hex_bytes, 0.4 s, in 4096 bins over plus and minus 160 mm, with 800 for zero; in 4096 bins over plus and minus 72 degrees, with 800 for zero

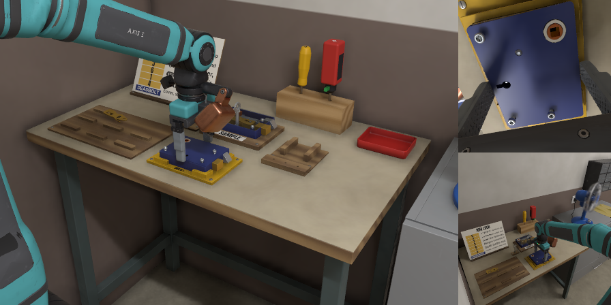R -78 545 1043, 1 100 1, 52 -1 85, 96. Camera 582, 0 47 88, 100 0 0

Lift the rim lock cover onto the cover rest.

8047F67F5800802804318
